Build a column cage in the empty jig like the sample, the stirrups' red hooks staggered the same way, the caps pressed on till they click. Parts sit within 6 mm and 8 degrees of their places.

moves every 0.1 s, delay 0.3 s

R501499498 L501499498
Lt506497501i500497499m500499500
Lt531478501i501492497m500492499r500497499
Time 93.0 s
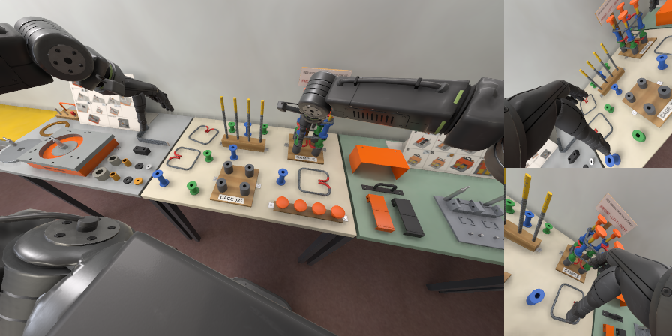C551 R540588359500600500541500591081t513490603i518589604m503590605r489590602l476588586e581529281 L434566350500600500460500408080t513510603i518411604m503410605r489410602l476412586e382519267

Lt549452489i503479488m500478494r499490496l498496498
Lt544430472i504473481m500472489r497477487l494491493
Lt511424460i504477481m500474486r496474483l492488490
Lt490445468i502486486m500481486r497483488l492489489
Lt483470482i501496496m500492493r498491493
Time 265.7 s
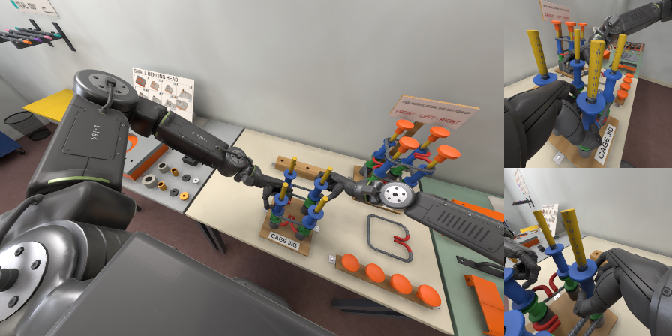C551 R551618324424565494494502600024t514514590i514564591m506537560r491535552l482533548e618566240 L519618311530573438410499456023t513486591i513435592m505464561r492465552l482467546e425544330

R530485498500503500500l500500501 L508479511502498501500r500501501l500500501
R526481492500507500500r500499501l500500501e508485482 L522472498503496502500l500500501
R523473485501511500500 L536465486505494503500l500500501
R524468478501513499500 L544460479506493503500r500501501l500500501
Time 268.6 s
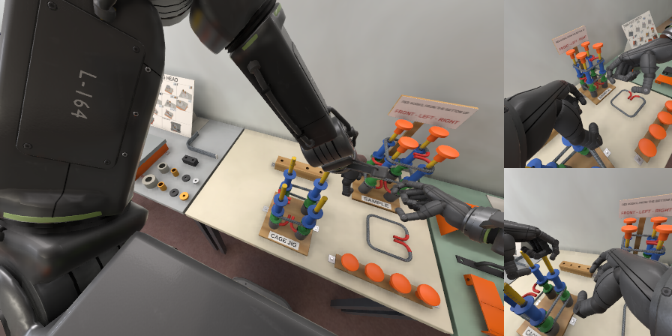C551 R582591299429566525533500594024t514514590i514564591m506537562r491534555l482533550e620552193 L560586308530591472432500427023t514486591i513435592m505464562r492466556l482467550e476495304

B500498500
B499490500
B497479500
R501500498 B495467500
B494458500
B493450501
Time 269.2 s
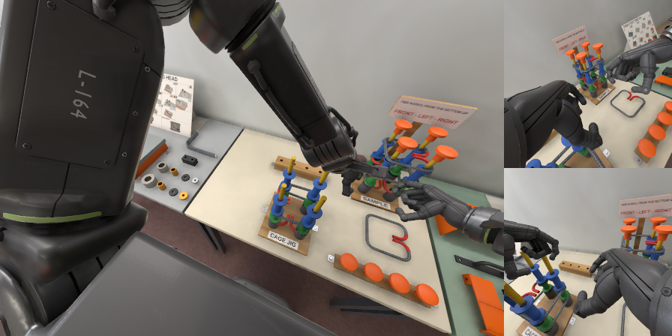C551 R582590299430567525533500594024t514514590i514564591m506537562r491534555l482533550e621552193 L561586307530591472432500427023t514486591i513435592m505464562r492466556l482467550e477495304

B493444501
B492441501
B492440500
B492442500
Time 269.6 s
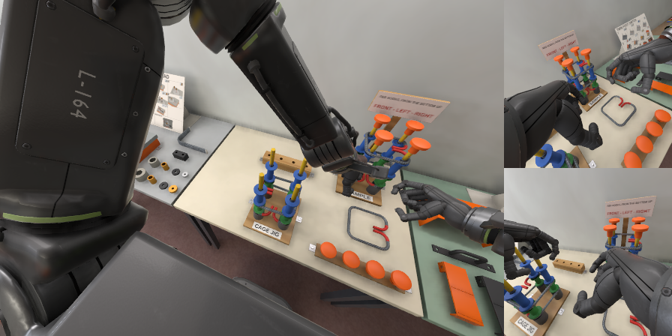C551 R582591299429566525533500594024t514514590i514564591m506537562r491534555l482533550e618552195 L560586308530591472432500427023t514486591i513435592m505464562r492466556l482467550e474495306

B493446500
B493452501
R496499501500500500500 B494459501
R496499501 B496469500
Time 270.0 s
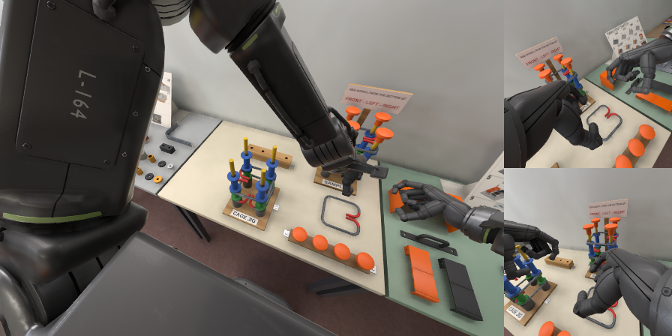C551 R581591299429566525533500594024t514514590i514564591m506537562r491534555l482533550e617552195 L560586308530591472432500427023t514486591i513435592m505464562r492466556l482467550e473495306

B498480500
hold
hold
hold
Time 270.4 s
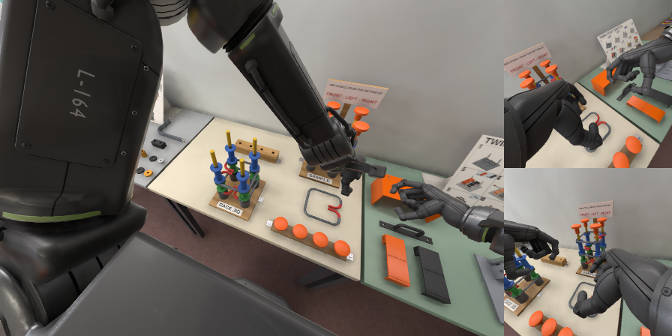C551 R581591300429566525533500594024t514514590i514564591m506537562r491534555l482533550e618552195 L559586308530591472432500427023t514486591i513435592m505464562r492466556l482467550e474495306

hold
hold
hold
hold
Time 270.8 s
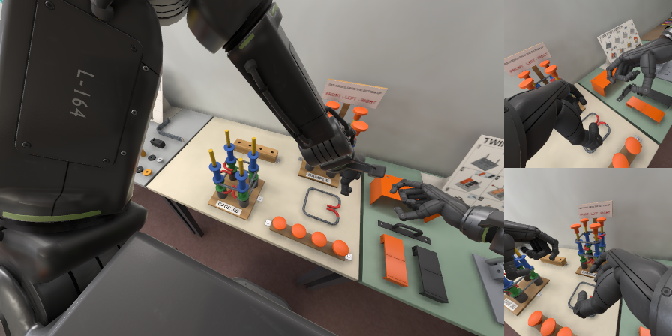C551 R581591299429566525533500594024t514514590i514564591m506537562r491534555l482533550e621552193 L560586308530591472432500427023t514486591i513435592m505464562r492466556l482467550e476495304

hold
hold
hold
hold
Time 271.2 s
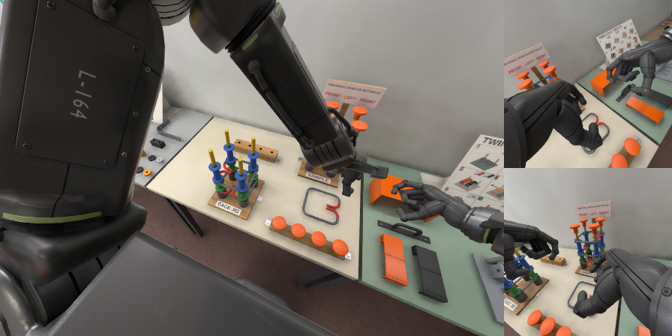C551 R581591299429566525533500594024t514514590i514564591m506537562r491534555l482533550e620552194 L560586308530591472432500427023t514486591i513435592m505464562r492466556l482467550e476495304

hold
L500512503501498501500e505511510
L500525508503496503500e508524521
L501542515505494505500e512540533
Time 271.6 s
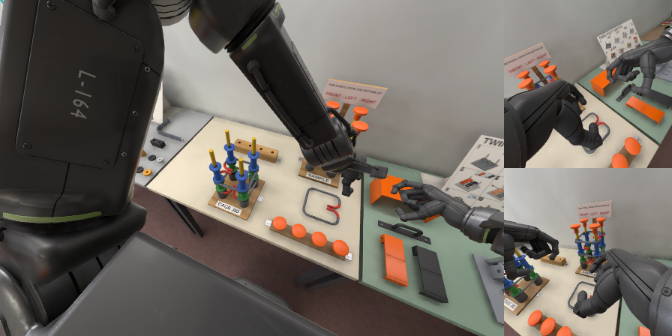C551 R582591299429566525533500594024t514514590i514564591m506537562r491534555l482533550e620552194 L560586308530591472432500427023t514486591i513435592m505464562r492466556l482467550e476495304

L502551520506492506500e514552537
L503556521506491507500e514560537
L503554520506491507500e512563533
L503547517505492506500e510558526
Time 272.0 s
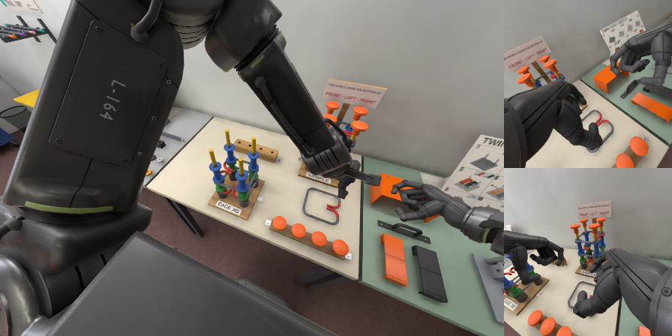C551 R582591299429566525533500594024t514514590i514564591m506537562r491534555l482533550e620552194 L561595311527593476435500424023t514486591i513435592m505464562r492466556l482467550e478501310

L503540514504493505500e510551518
L506541514504493506500e509554515
L510546516505492507500e512562511
L515553517505491507500e514575507
